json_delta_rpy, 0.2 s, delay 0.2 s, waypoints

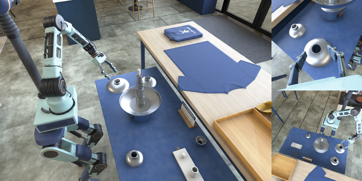R 370 344 113, 49 -41 -77, -64 -77 1, 86. Base. Camera 305 -819 991, 16 71 -68, 97 -25 -4

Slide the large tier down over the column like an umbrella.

{"arm": {"position": {"x": -1.8, "y": 6.1, "z": -5.4}, "rotation": {"roll": 0.6, "pitch": -0.2, "yaw": -0.2}}, "base": {"forward": 0.0, "left": -0.2, "turn_left": 0.0}}
